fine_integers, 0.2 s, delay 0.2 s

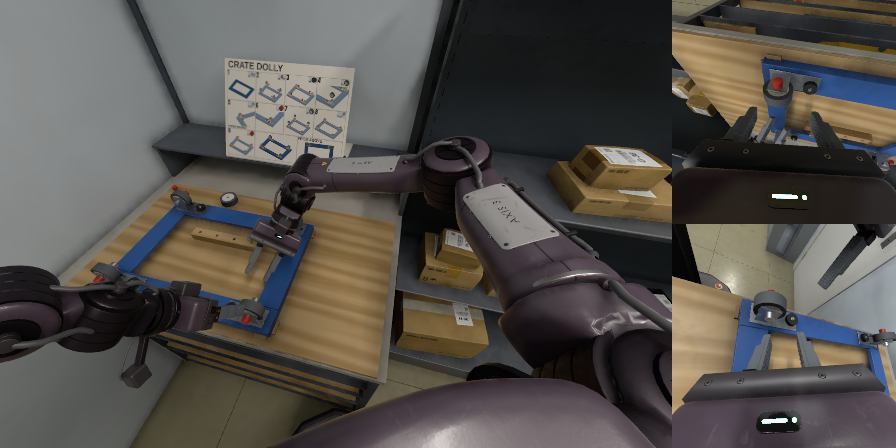R 495 41 119, -40 65 -65, 42 76 50, 36. L 415 118 157, 32 -42 -85, 58 79 -18, 76. Base. Camera 130 -26 642, 63 -23 -74, -34 -94 0
49517,4065,11884,-3623,-24154,-8669,3565,41451,11837,15702,7656,25460,-4533,7610,0,0,0

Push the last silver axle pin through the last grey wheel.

55198,4534,12231,-2854,-29300,-8588,3565,45487,12866,16997,7813,23867,-3305,7610,8,14,-1
